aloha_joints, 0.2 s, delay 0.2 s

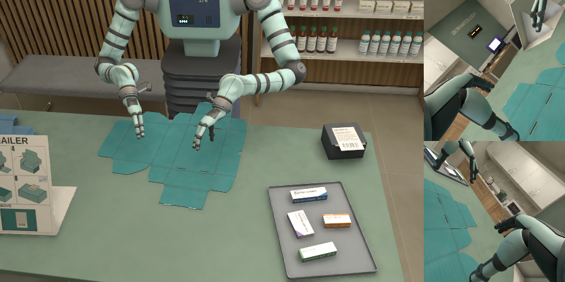R joints 22 29 -23 115 38 -69 36, 510 -134 119, 36 12 -92, 84 39 38, 81, tips 13 -11 103, 18 89 104, 3 90 105. L joints 36 35 -38 105 34 -61 50, 550 93 122, 37 -14 -92, -83 39 -40, 81, tips 13 11 103, 18 -89 104, 3 -90 105. Torso joints 321. Base. Camera 1476 277 967, -74 -13 -67, -13 99 -4
[0.627, 0.604, -0.659, 1.830, 0.591, -1.069, 0.880, 1.00, 0.013, 0.011, 0.103, 0.018, -0.089, 0.104, 0.003, -0.090, 0.105, 0.382, 0.512, -0.406, 2.001, 0.661, -1.206, 0.637, 1.00, 0.013, -0.011, 0.103, 0.018, 0.089, 0.104, 0.003, 0.090, 0.105, 0.321, 0.000, 0.000, 0.000]

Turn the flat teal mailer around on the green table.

[0.679, 0.490, -0.603, 1.488, 0.340, -0.803, 0.859, 1.00, 0.013, 0.011, 0.103, 0.018, -0.089, 0.104, 0.003, -0.089, 0.105, 0.242, 0.455, -0.558, 2.241, 0.644, -1.404, 0.707, 1.00, 0.013, -0.010, 0.103, 0.018, 0.089, 0.104, 0.003, 0.090, 0.105, 0.321, 0.000, 0.000, 0.000]
